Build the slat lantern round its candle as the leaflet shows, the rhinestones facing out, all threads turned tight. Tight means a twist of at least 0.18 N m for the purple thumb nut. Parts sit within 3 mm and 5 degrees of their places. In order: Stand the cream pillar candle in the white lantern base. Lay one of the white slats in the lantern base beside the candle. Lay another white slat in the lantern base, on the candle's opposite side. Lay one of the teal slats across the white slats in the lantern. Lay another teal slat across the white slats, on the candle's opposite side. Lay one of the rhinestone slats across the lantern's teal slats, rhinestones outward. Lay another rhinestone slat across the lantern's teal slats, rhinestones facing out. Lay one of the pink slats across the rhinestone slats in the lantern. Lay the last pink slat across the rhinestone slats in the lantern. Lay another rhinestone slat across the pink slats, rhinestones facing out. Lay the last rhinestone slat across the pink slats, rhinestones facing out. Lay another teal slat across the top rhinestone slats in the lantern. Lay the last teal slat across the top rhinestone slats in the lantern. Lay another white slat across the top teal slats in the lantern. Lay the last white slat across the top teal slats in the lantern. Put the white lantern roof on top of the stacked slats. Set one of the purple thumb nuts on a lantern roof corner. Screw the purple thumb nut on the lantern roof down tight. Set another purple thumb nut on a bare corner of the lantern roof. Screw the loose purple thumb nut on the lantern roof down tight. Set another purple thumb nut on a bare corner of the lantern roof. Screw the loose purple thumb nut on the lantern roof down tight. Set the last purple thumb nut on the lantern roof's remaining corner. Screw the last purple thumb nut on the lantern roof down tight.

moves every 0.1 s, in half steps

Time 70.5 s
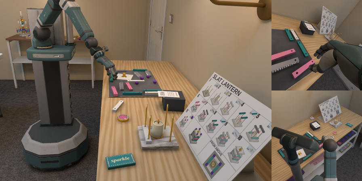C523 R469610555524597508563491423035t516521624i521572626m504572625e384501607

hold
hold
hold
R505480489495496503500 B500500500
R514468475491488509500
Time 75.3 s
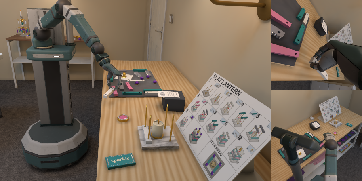C523 R471616534493596472595498470017t515529624i520560626m504561625e391516597

R424456559
R438464547
R463480527
R487494509
hold
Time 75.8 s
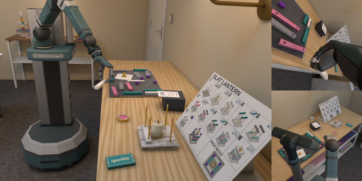C523 R460610542492596472595499470017t515529624i520560626m504561625e382502604

hold
R500480500
R500460500
R500448500
R499448498
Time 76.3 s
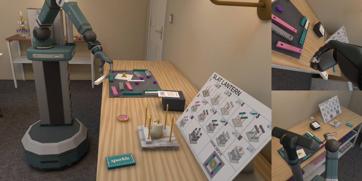C523 R460601542492596472595499470017t515529624i520560626m504561625e380499606

R499466498
hold
hold
hold
R500498500 B502500500
B507500501
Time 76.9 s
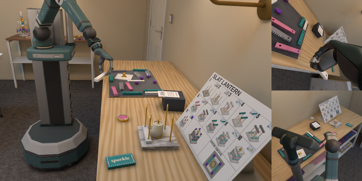C523 R460598542492596472595499470017t515529624i520560626m504561625e378498607

B514500502
B522500504
B530500505
Rt501519494 B537500506
B543500506
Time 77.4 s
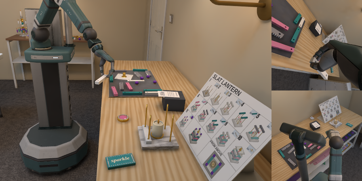C523 R463598531492596472596499471017t515529624i520560626m504561625e381498595

B549500507
B554501508
B559501509
B563501508
B566501508
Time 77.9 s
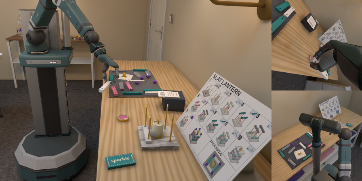C523 R471598505493596472597499474017t514529624i520560626m504562625e387498566

B569501509
R500500500 B571501508
B572500509
B572501509
B571501511
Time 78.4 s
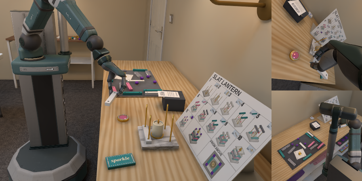C523 R482599472494596472597499477017t514529624i520560626m504562625e396498530

B569501509
B567500508
B564500508
B560500509
B555500509
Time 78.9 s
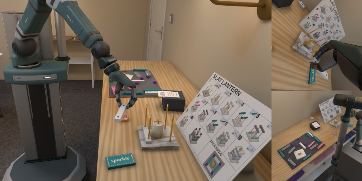C523 R494599441495596472598499481017t514529624i520560626m504562625e405498497

B550500507
B544500506
B537500506
B531500505
B524500504
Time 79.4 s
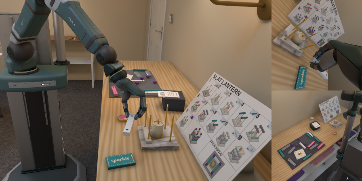C523 R502599423496596471599499483017t514529624i520560626m504562625e412498476

B516500503
B508500501
hold
hold
hold
